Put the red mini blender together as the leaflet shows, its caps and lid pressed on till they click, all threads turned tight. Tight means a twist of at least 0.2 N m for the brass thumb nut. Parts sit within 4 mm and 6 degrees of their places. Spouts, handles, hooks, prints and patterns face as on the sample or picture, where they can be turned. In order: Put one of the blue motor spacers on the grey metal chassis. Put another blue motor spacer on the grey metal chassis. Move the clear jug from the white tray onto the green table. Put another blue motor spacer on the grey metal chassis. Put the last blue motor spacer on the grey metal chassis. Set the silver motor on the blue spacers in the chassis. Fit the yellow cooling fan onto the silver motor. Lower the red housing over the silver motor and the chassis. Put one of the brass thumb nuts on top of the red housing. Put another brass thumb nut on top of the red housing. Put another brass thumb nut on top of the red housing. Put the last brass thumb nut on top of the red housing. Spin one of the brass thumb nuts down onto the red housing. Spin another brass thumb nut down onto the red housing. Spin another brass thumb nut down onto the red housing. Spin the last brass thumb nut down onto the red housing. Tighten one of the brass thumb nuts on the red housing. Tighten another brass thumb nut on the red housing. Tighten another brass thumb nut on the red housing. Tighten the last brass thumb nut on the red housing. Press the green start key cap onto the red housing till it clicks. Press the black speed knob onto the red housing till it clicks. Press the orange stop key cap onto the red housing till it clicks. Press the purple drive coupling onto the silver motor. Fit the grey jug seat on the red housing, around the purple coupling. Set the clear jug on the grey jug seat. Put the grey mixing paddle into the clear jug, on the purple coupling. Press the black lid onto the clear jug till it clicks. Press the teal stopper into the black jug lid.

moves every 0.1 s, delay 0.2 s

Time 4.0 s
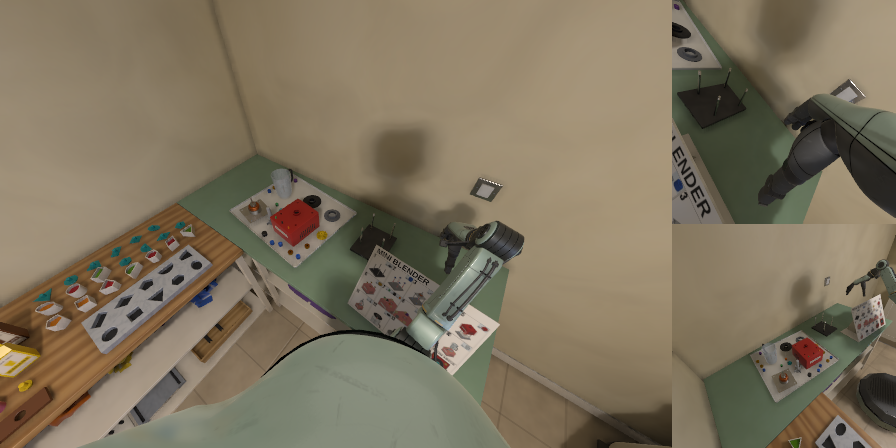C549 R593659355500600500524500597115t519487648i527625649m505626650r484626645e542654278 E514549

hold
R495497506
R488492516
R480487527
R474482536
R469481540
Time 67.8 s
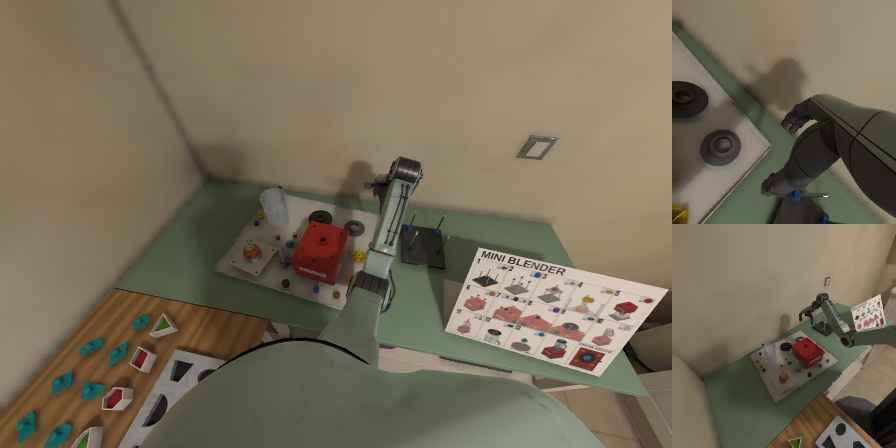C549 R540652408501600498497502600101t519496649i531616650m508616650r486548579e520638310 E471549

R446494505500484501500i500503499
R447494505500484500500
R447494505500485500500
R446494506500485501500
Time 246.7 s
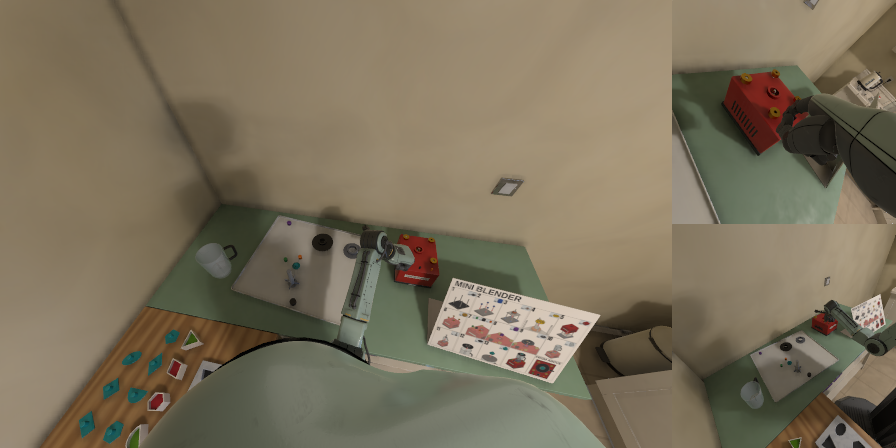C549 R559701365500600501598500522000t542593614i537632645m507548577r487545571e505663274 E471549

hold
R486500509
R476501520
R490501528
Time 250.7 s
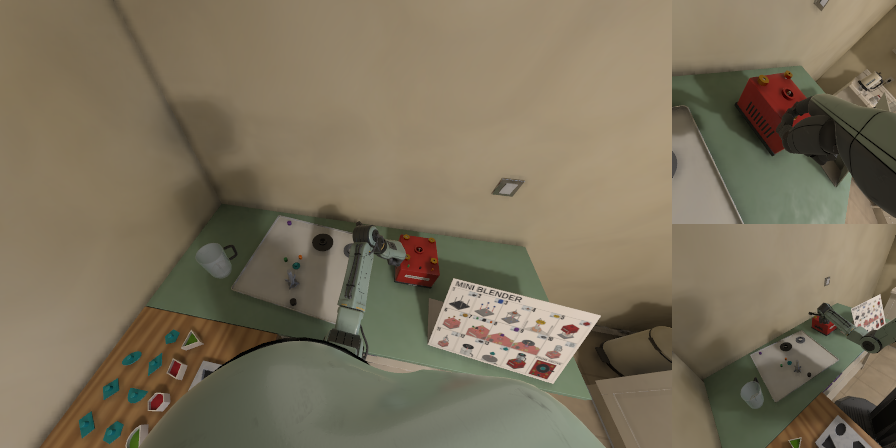C549 R555704374501600500598499521000t542593614i536627647m507548577r487545571e506660281 E471549

R489499468i497501500
R473500487
R470501512i499497501
R489501529
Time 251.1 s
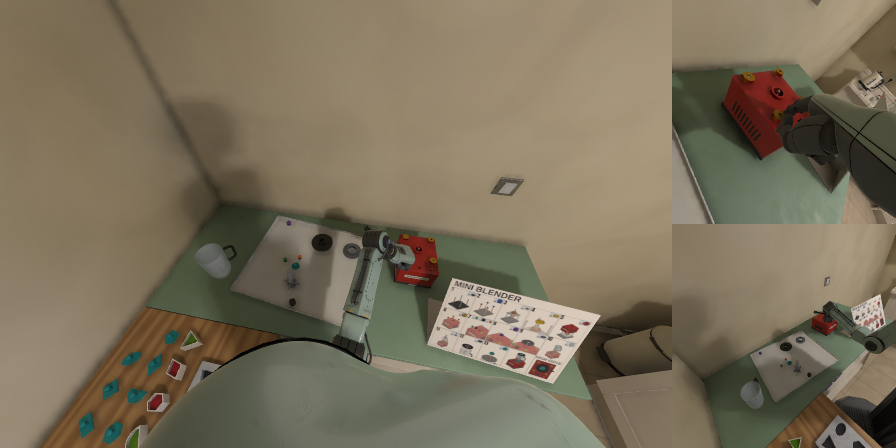C549 R559703366500600500598500521000t542593614i538635644m507548577r487545571e505663275 E471549

R512501532i503499500
R529500512
R532499487i501504498
R512499471
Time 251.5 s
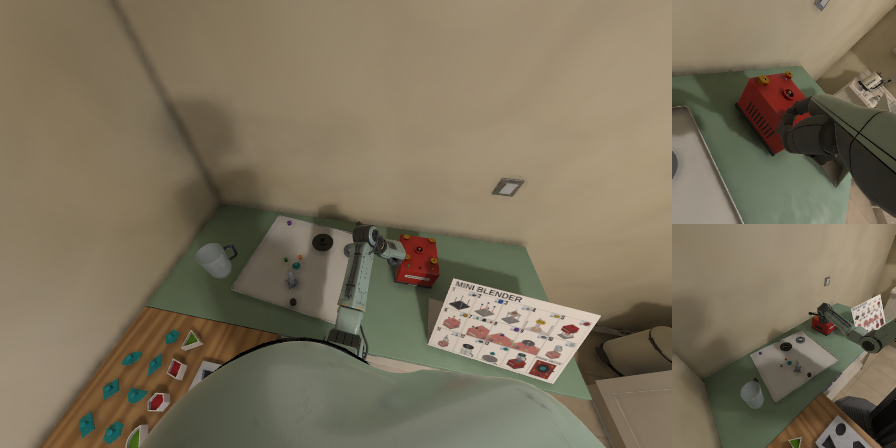C549 R555704374501600500598499521000t542593614i536628646m507548577r487545571e506660281 E471549

R489499468i497501500
R472500487i498499501
R470501512i499498501
R490502529
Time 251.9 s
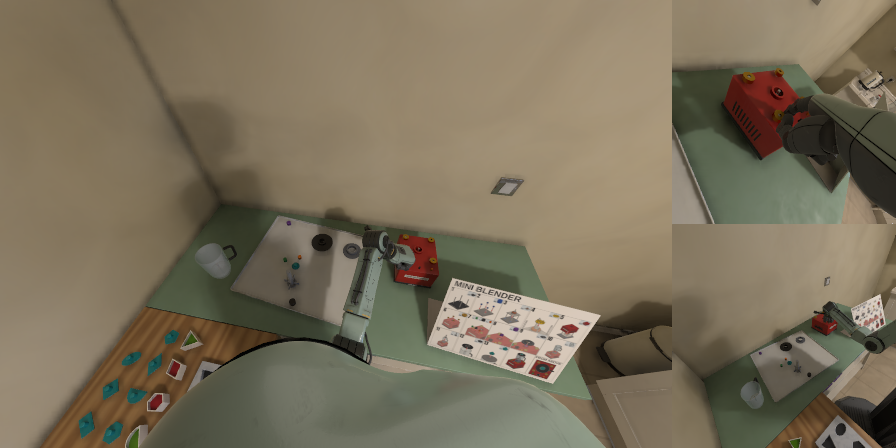C549 R558703366500600500598500521000t542593614i537634644m507548577r487545571e504663275 E471549

R513501532i503499500
R529500511
R532499487i502504499
R512499472i500503499
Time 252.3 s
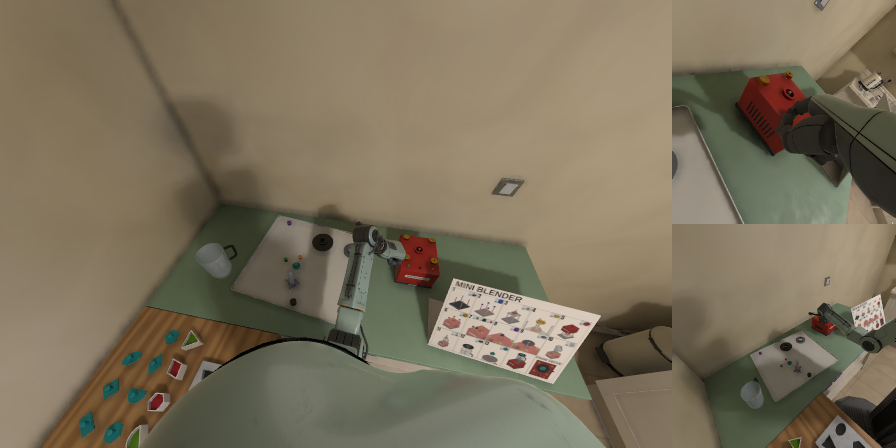C549 R555704374501600500598499521000t542593614i535628646m507548577r487545571e506660281 E471549

R491499468i498501500
R487500479
Ri499497501
R500501500
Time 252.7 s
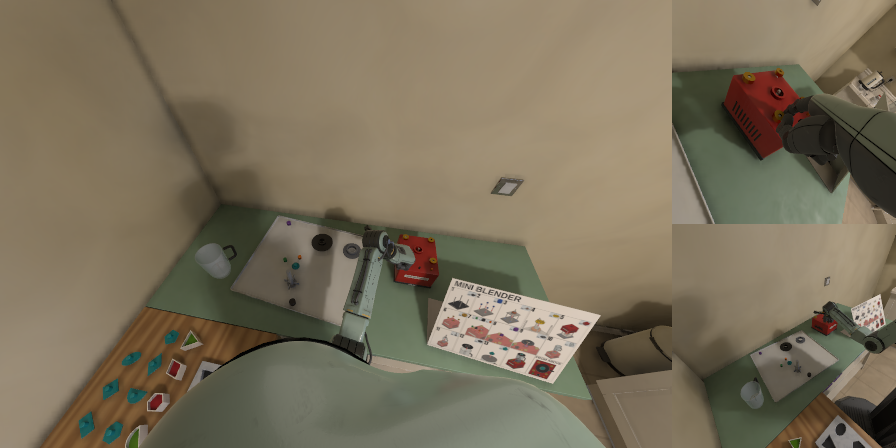C549 R560704367500600500598500521000t542593614i538635644m507548577r487545571e505662275 E471549

hold
R499500501
R485500508
R474500517
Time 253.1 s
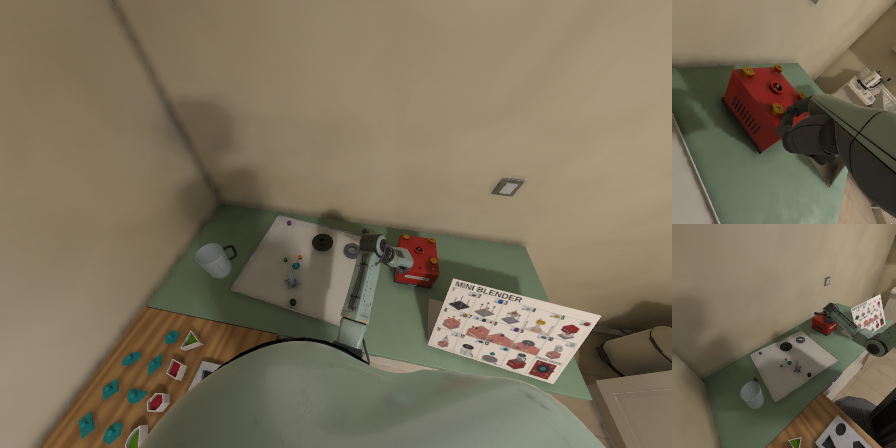C549 R559704364500600500598500521000t542593614i537632645m507548577r487545571e504663273 E471549

R489500528
R511500532
R529501512
R533501487i501503499
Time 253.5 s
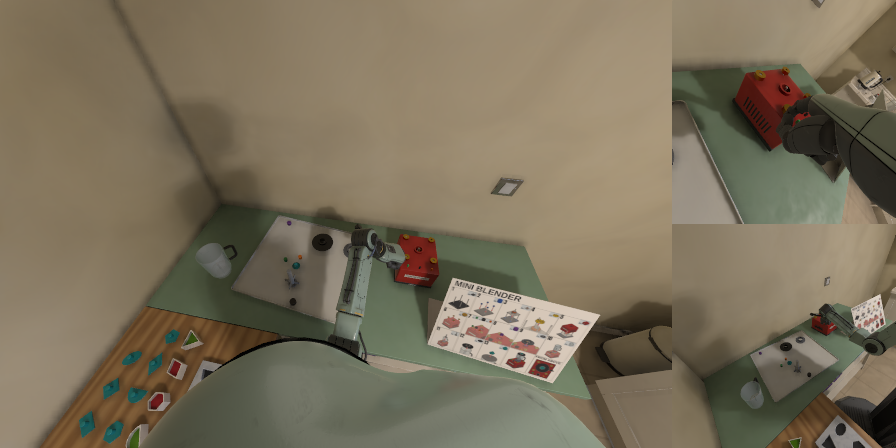C549 R553704372501600500598499521000t542593614i535630646m507548577r487545571e504661279 E471549

R512500470i500501500
R487498467
R471499487i499498501
R469501513
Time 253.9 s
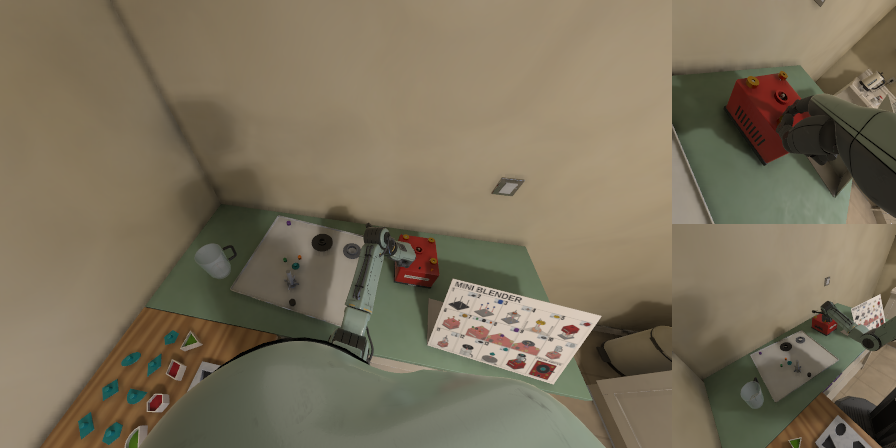C549 R561704369500600500598500521000t542593614i538634644m507548577r487545571e506661278 E471549

R489502530
R513502533i503499500
R529500511
R531499486
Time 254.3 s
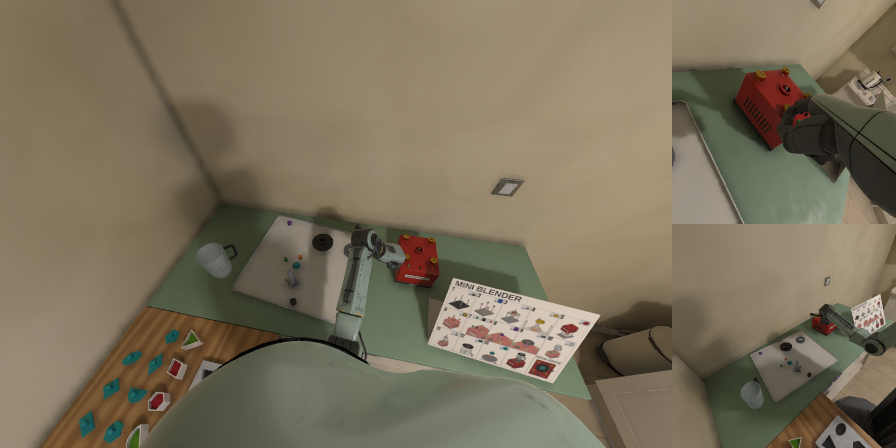C549 R553704372501600500598499521000t542593614i536630646m507548577r487545571e504661279 E471549

R511498471i499501500
R490499468
R486501479
Ri499497501
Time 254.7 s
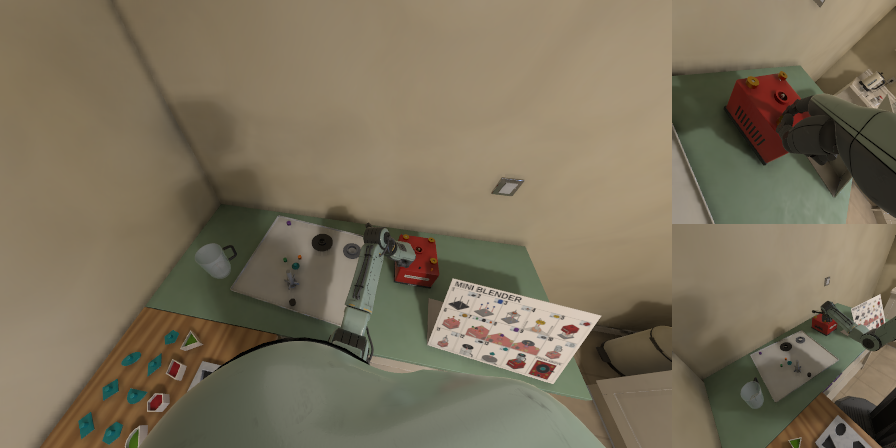C549 R562704370500600500598500521000t542593614i538634644m507548577r487545571e506661278 E471549

Ri500499500
hold
hold
hold
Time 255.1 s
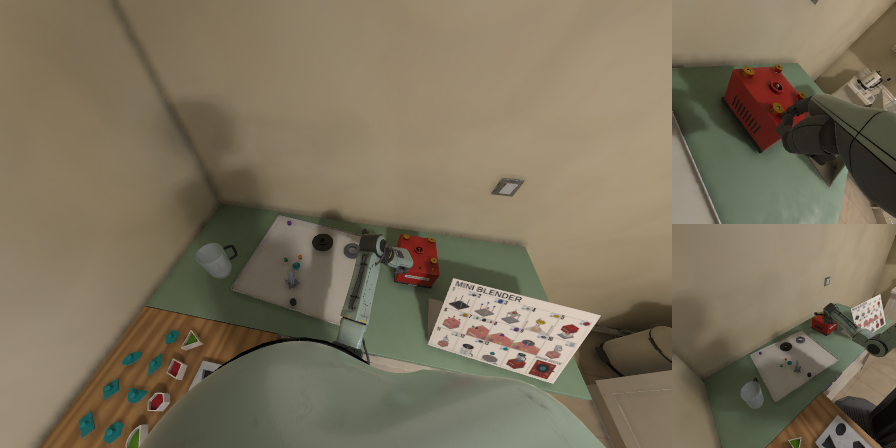C549 R559704365500600500598499521000t542593614i536631645m507548577r487545571e505663273 E471549

R502487498
R509478498
R527484495
R543495491
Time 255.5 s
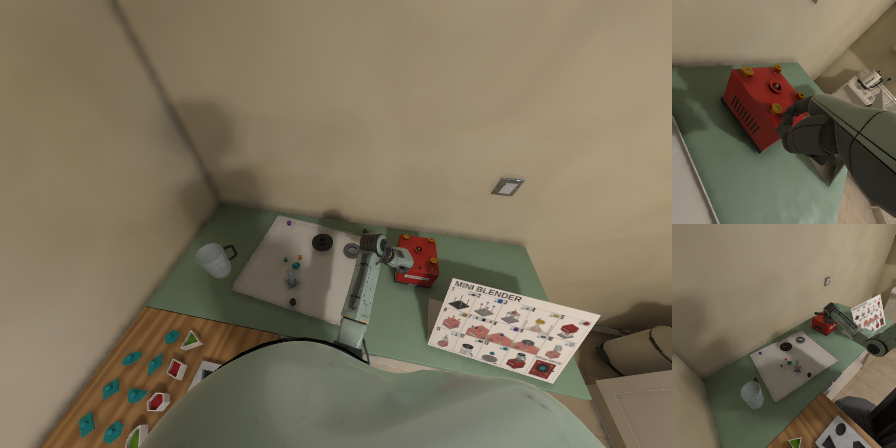C549 R560702364500600500598500521000t542593614i537631645m507548577r487545571e505663274 E471549

R550501489
R549504489
R535510492
R518514496
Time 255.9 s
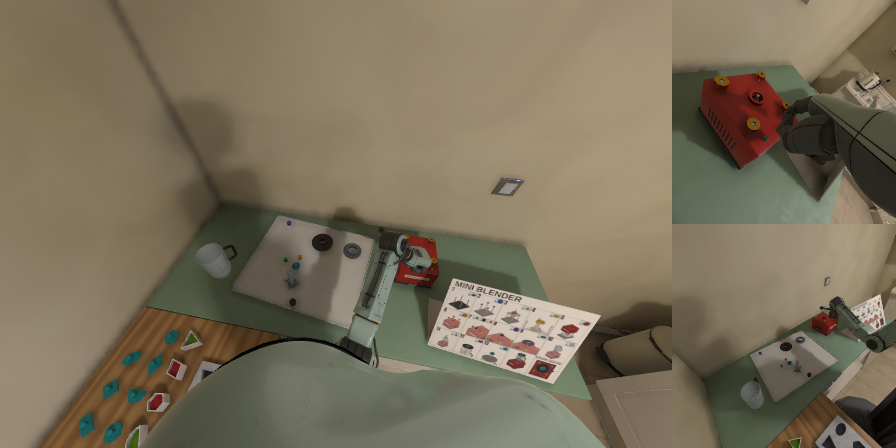C549 R575698361500600500598500521000t542593614i537631645m507548577r487545571e511662275 E471549

R507510498
R501504499
hold
hold
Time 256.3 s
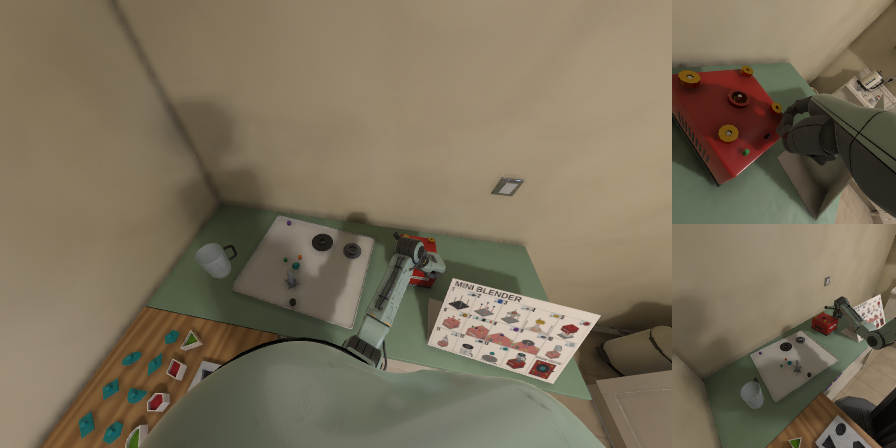C549 R586703359500600500598500521000t542593614i537631645m507548577r487545571e514661275 E471549

hold
hold
R500500501
R501500501
R501500501
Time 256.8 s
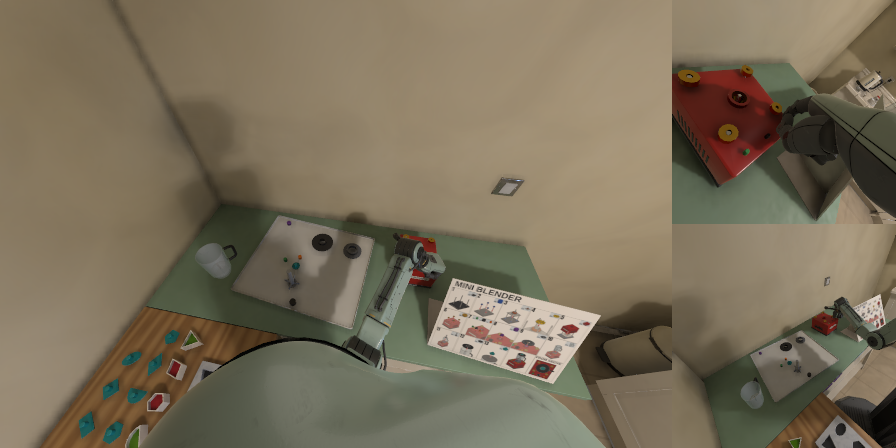C549 R586703359500600500598500521000t542593614i537631645m507548577r487545571e514661275 E471549

hold
hold
R484500509
R473500519
R488500528
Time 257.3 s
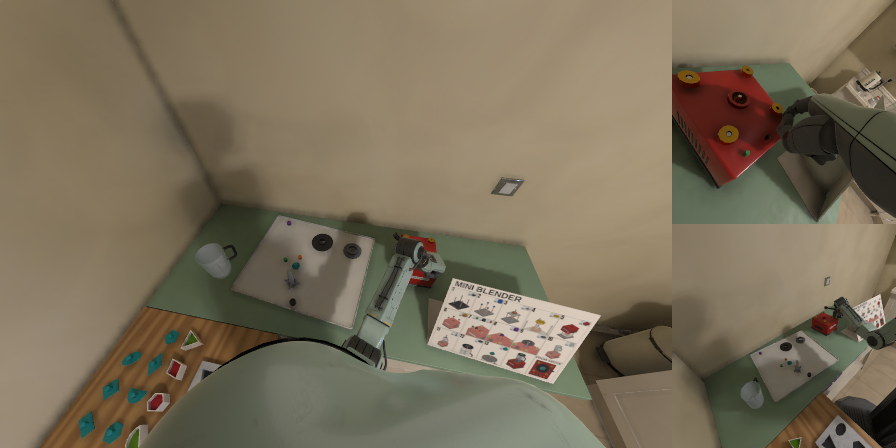C549 R586703359500600500598500521000t542593614i537631645m507548577r487545571e514661275 E471549

R510500532
R528501512500499501500i503503499
R533500489i502506498
R513500471
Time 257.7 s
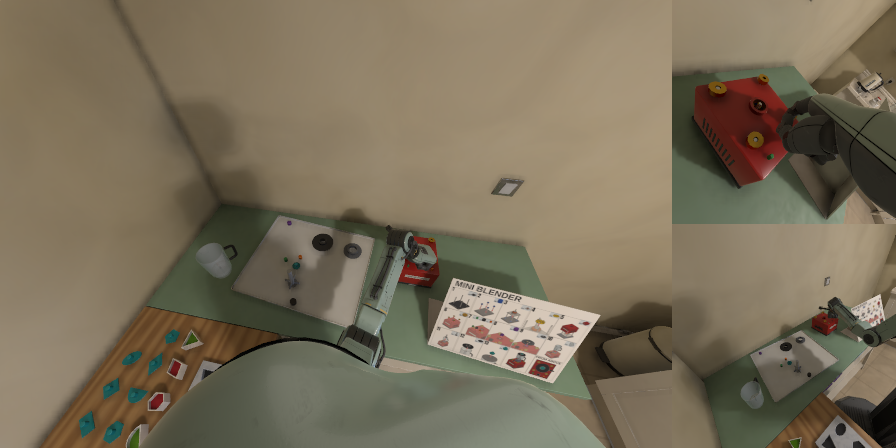C549 R582703370501600500598499521000t542593614i536627647m507548577r487545571e516658283 E471549

R488499466
R471500486i498498501
R468500512i499496502
R489501529i500498501
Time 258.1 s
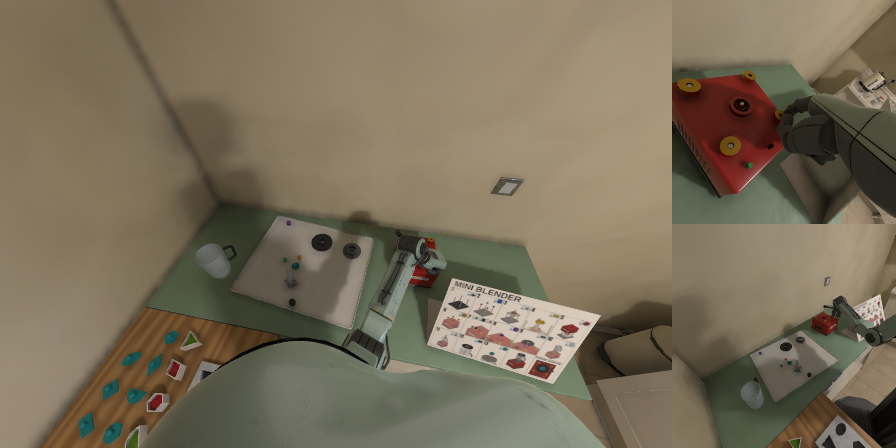C549 R586703361499600500598501521000t542593614i538635644m507548577r487545571e514660277 E471549

R513502532
R529501512
R531500487
R511499470
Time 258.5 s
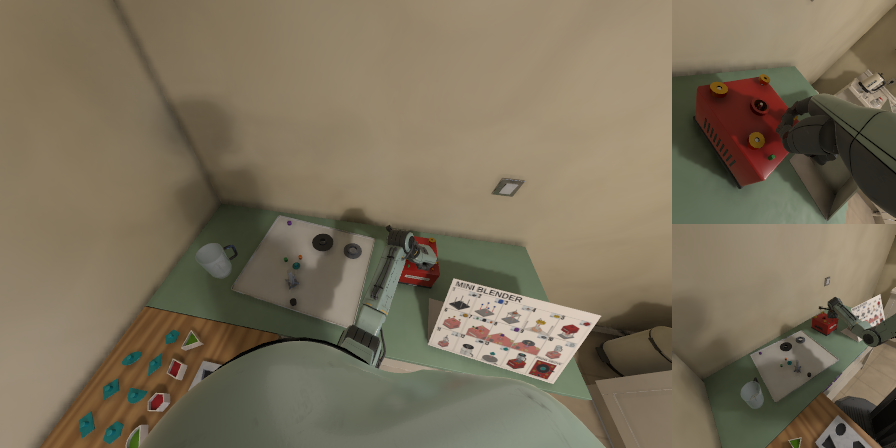C549 R582703369500600500598500521000t542593614i536629646m507548577r487545571e516658282 E471549

R487499467
R471500487
R469501512
R489501528
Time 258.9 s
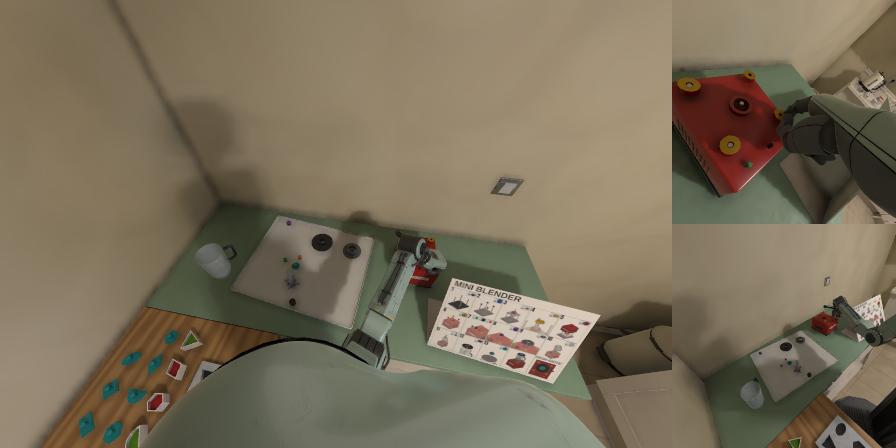C549 R587703361499600500598500521000t542593614i537634644m507548577r487545571e515660277 E471549

R512501532
R528500512
R531500487
R512500470i500502499
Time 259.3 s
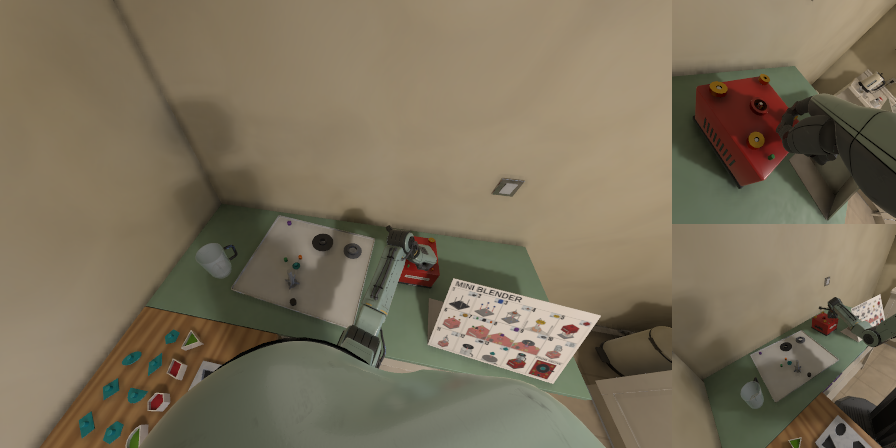C549 R582703369500600500598500521000t542593614i536628647m507548577r487545571e516658282 E471549

R488499467i498500500
R471500487
R468501512i499497501
R489501528
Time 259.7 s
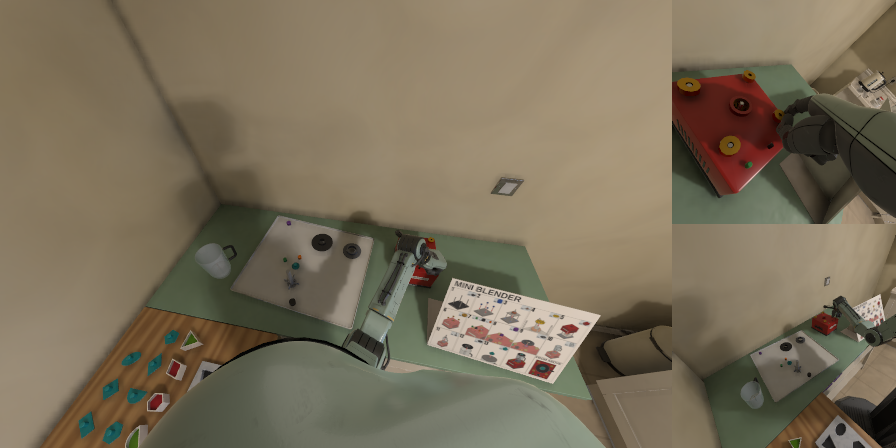C549 R587703361499600500598501521000t542593614i537634644m507548577r487545571e515660277 E471549

R513501532i503499500
R528501512
R531500487i501504499
R511499470
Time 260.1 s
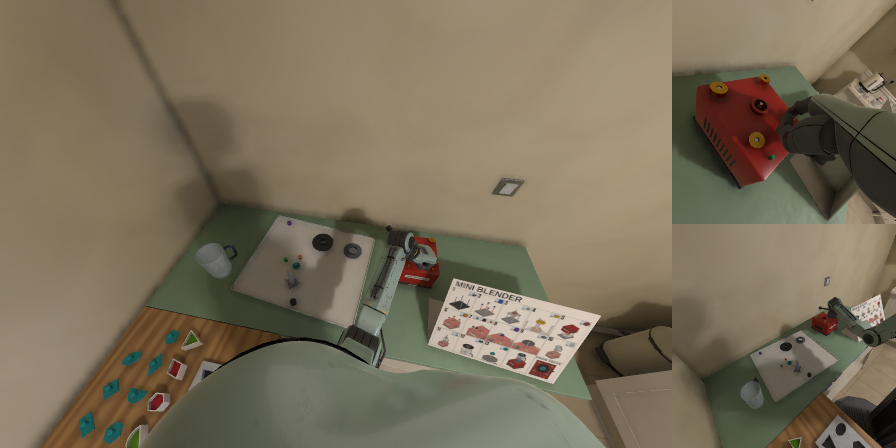C549 R584704370500600500598500521000t542593614i537630646m507548577r487545571e517657283 E471549

R487499467
R471500487
R469500512
R489501528
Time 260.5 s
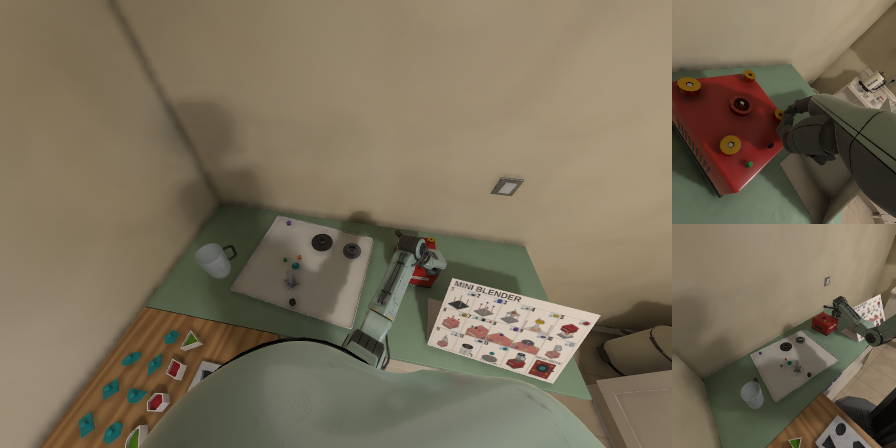C549 R587704361499600500598500521000t542593614i537635644m507548577r487545571e515660277 E471549

R512502532i503499500
R528501512
R531500487i501503499
R511499470
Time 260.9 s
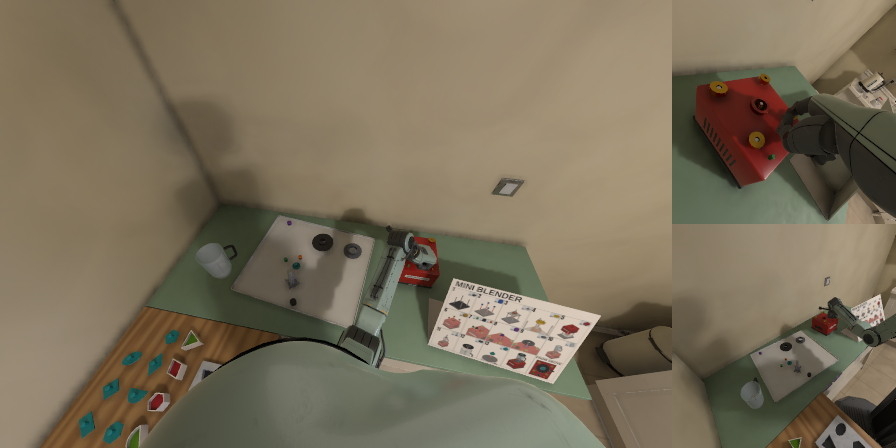C549 R582704369500600500598500521000t542593614i536629646m507548577r487545571e516658282 E471549

R487499467i498500500
R471500486
R468501512i499496501
R489501529
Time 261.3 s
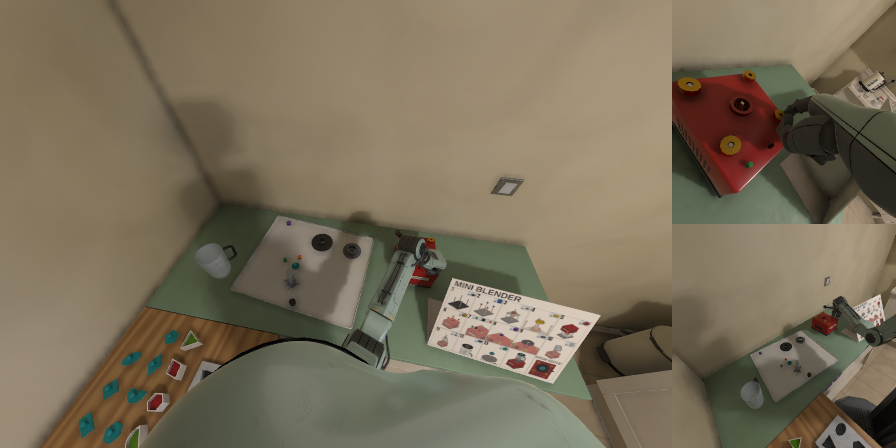C549 R587704361500600500598500521000t542593614i537635644m507548577r487545571e515660277 E471549

R512501532i503499501
R528501511i502501500
R531500487i501504499
R511499470
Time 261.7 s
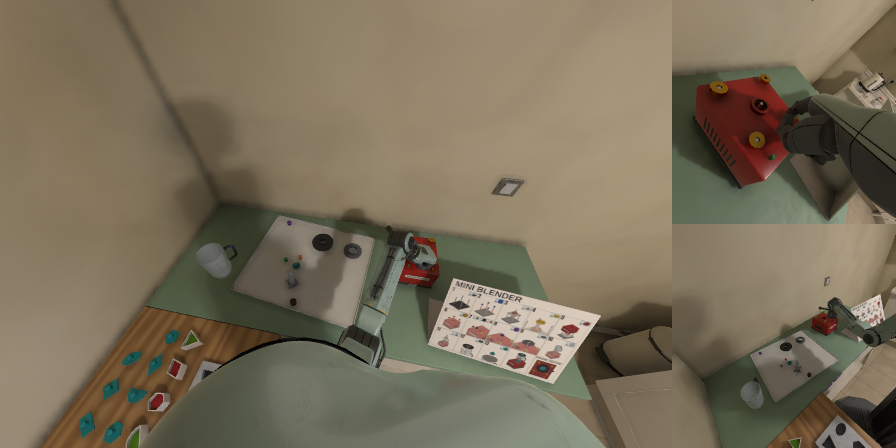C549 R582704369500600500598500521000t542593614i536628646m507548577r487545571e516658282 E471549

R487499467
R471501486
R469501511
R489501529i500498500
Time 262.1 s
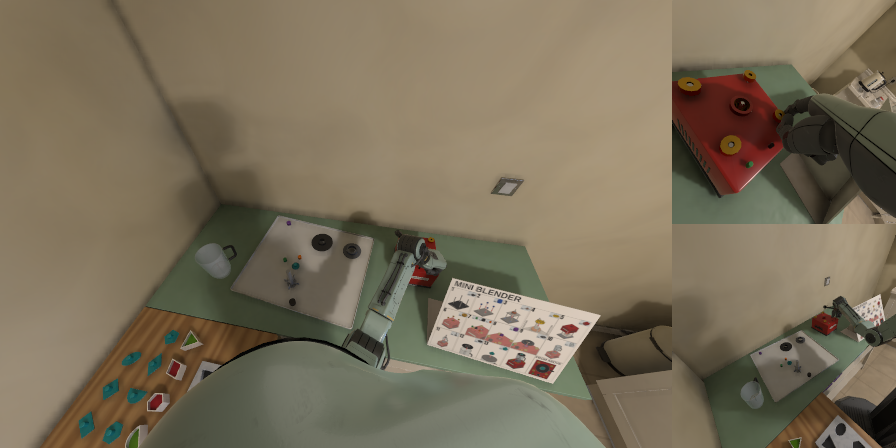C549 R587704361500600500598500521000t542593614i537635644m507548577r487545571e515660277 E471549

R512501533
R528501512i502502499
R531500487
R511499471
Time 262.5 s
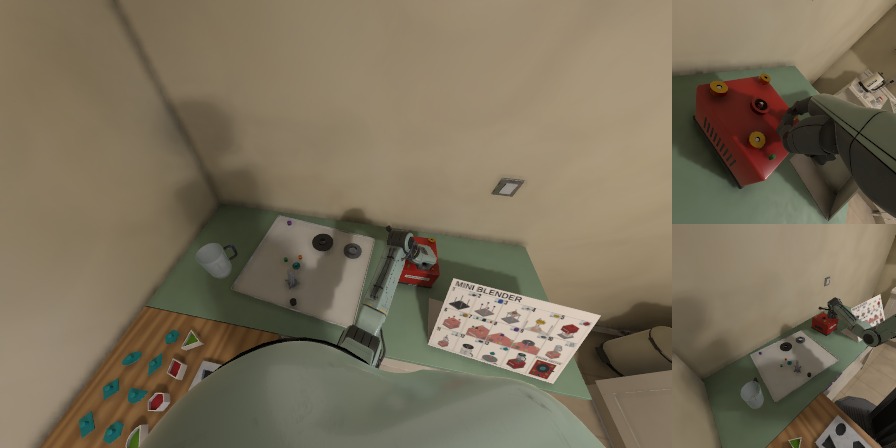C549 R583704369500600500598500521000t542593614i536628646m507548577r487545571e516658282 E471549

R489498467
R485500478
Ri499496502
R500501500
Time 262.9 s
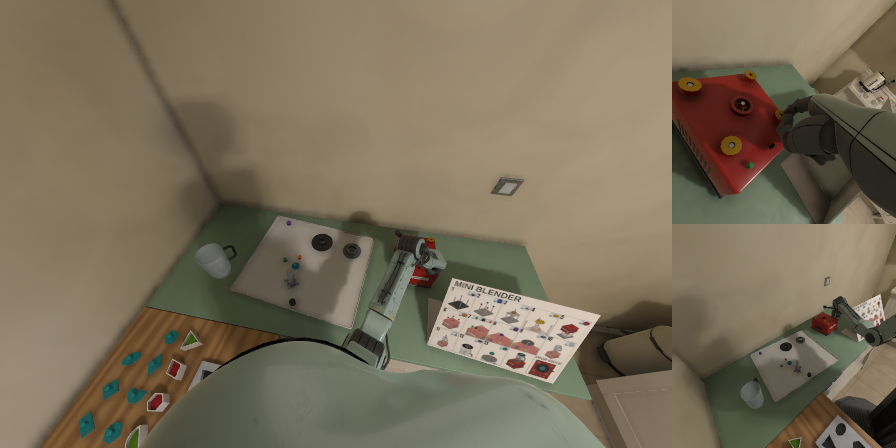C549 R587704361499600500598500521000t542593614i538635644m507548577r487545571e515660277 E471549

hold
hold
hold
R498499498
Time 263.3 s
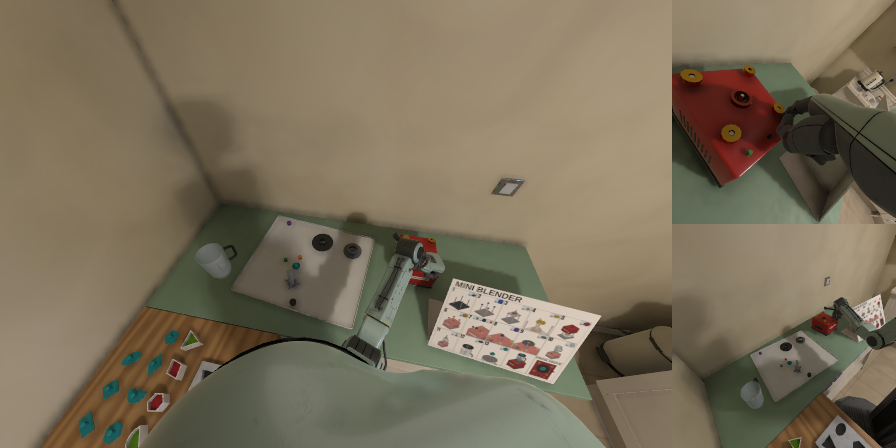C549 R586704359500600500598500521000t542593614i537631646m507548577r487545571e514661275 E471549

hold
R500500499
hold
hold
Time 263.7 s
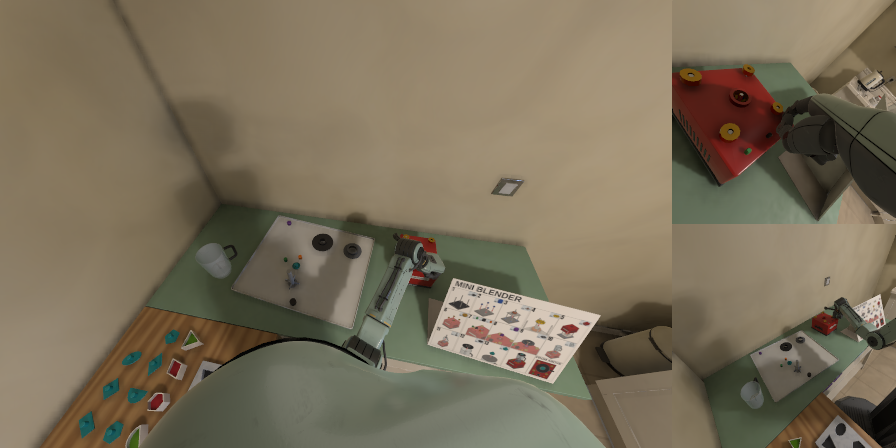C549 R586704359500600500598500521000t542593614i537631646m507548577r487545571e515661275 E471549

hold
R484499509
R474499519
R489500528
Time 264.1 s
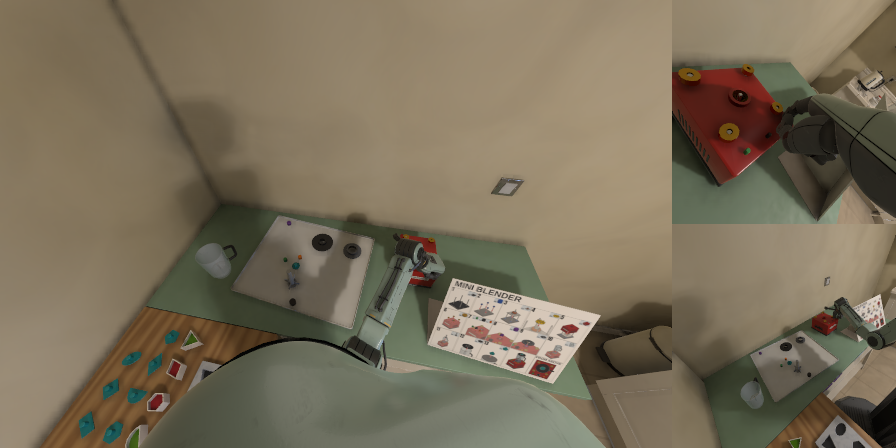C549 R586704359500600500598500521000t542593614i537631646m507548577r487545571e514661275 E471549

R512500529i501501499
R528500511i501502499
R532500488
R513500470i499504498
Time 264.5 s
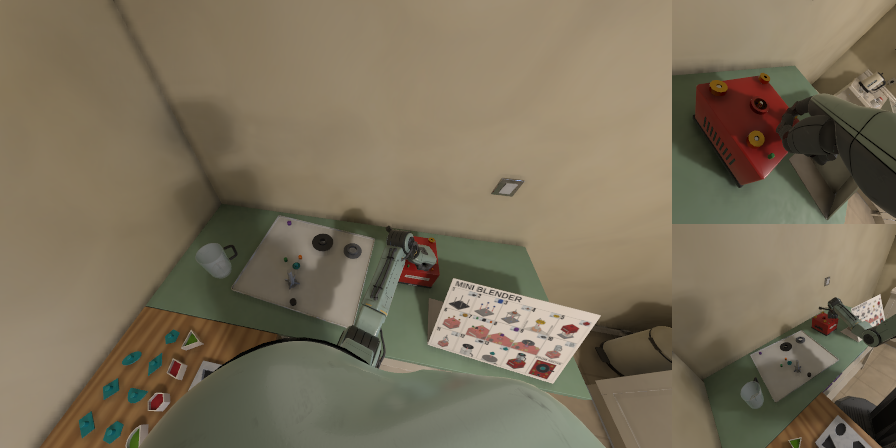C549 R582704369500600500598500521000t542593614i536627647m507548577r487545571e516658282 E471549

R489500466i497502499
R471500486i498499501
R468500511i499498501
R489501528i500498501
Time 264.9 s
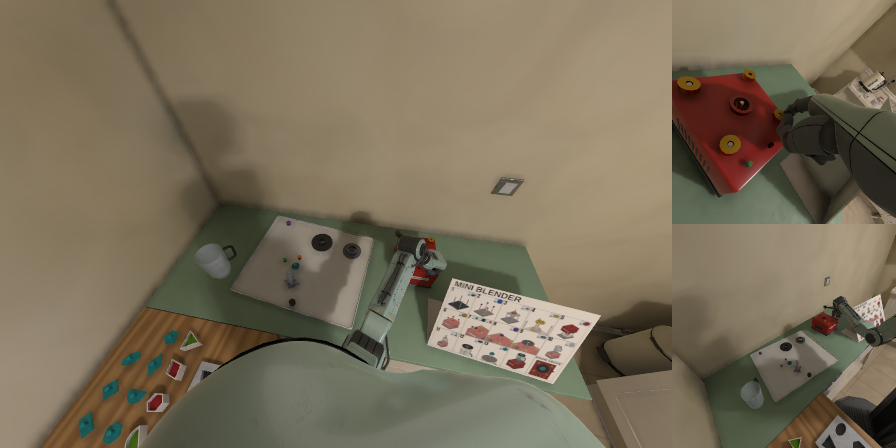C549 R586704361499600500598501522000t542593614i537634644m507548577r487545571e514660277 E471549

R514501531
R529500511
R531500486
R511500469
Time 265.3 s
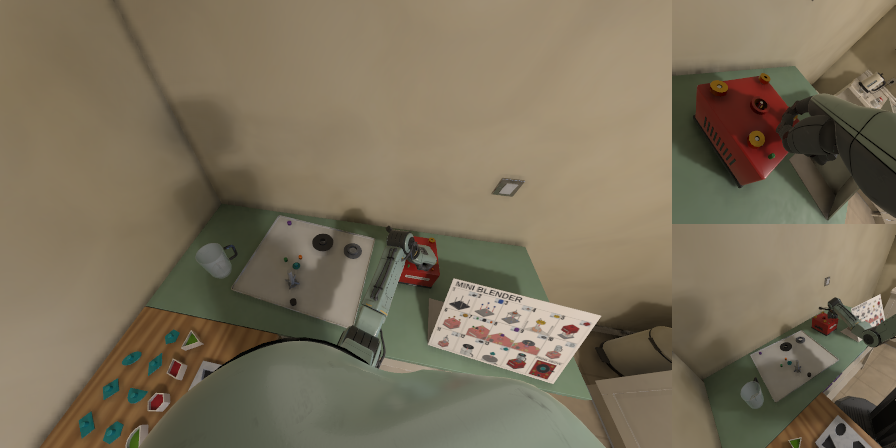C549 R582704369500600500598500521000t542593614i537629646m507548577r487545571e516658282 E471549

R488499467
R472500487i498497501
R469501512
R489502528i500499500
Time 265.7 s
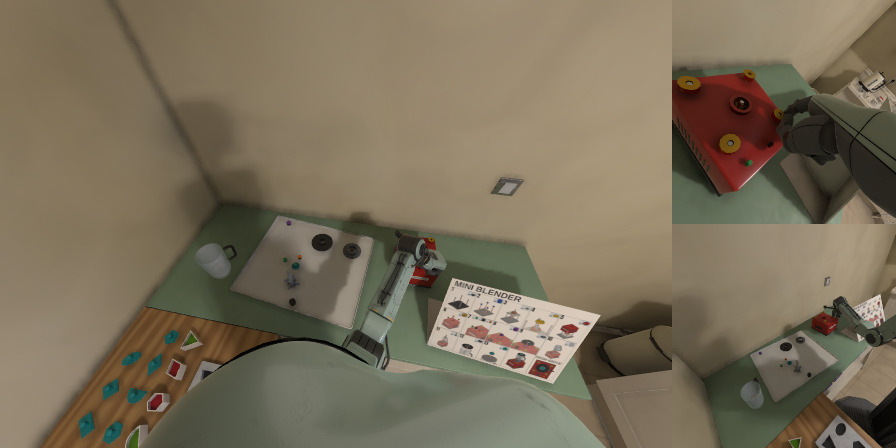C549 R586704361499600500598500521000t542593614i537634644m507548577r487545571e515660277 E471549

R513501530i501500500
R529500510
R531500486
R511499469
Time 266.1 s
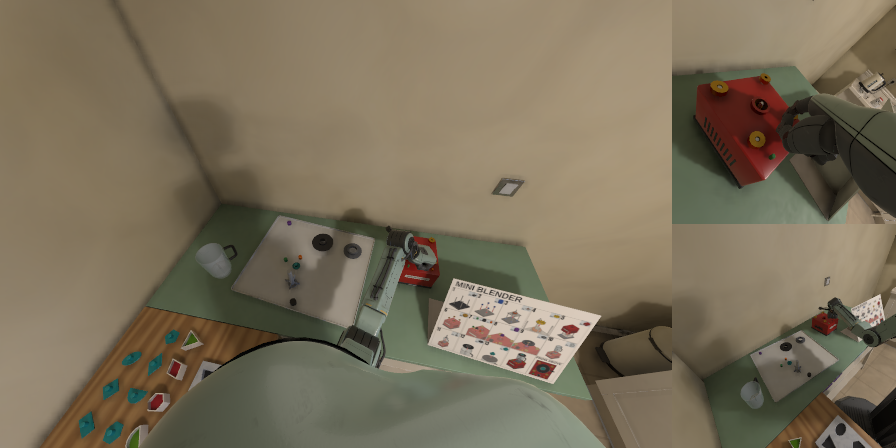C549 R582704369500600500598500521000t542593614i536629646m507548577r487545571e516658282 E471549

R487499466
R471501486
R469501511
R489501528
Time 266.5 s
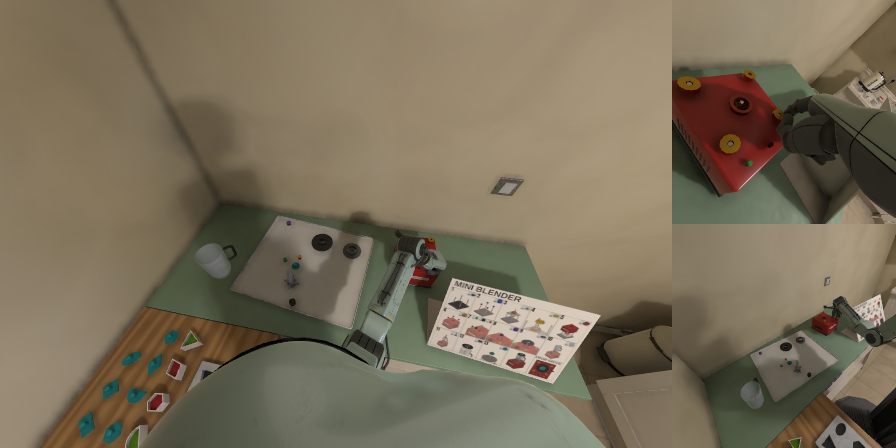C549 R586704361499600500598500521000t542593614i537633644m507548577r487545571e514660277 E471549

R513501531
R529500511
R531500486
R511500469
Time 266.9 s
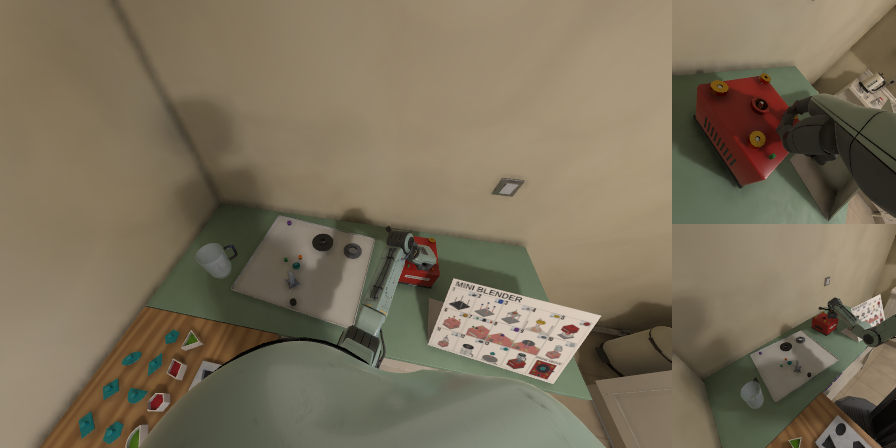C549 R582704369500600500598500521000t542593614i537630646m507548577r487545571e516658282 E471549

R487499466
R471500486
R469500511
R489502528
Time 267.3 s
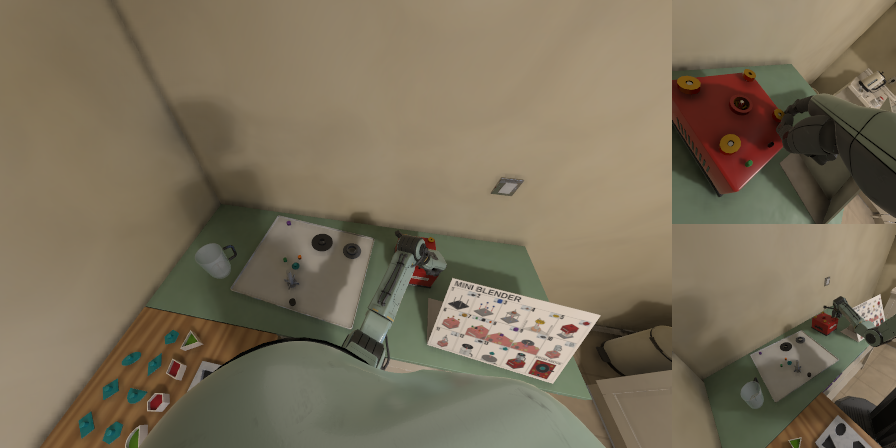C549 R585704360500600500598500521000t542593614i537633645m507548577r487545571e513661276 E471549

R513502530
R529500510
R531499486
R511499469
